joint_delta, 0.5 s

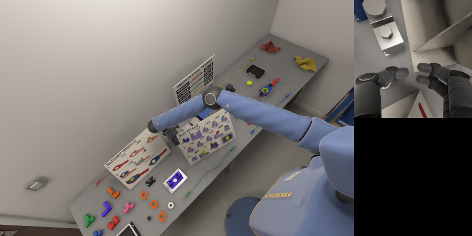R joints 92 -11 -138 54 -71 32 1, 840 53 907, -19 -28 -94, -89 46 5, 16, tips 0 -20 158, 15 18 160, -15 18 160. Torso joints 870. Base. Camera 245 345 2245, 47 -26 -85, -67 -73 -14

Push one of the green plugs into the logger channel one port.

R459531521528510430504499t500500499i500500500m500500500 B500500500
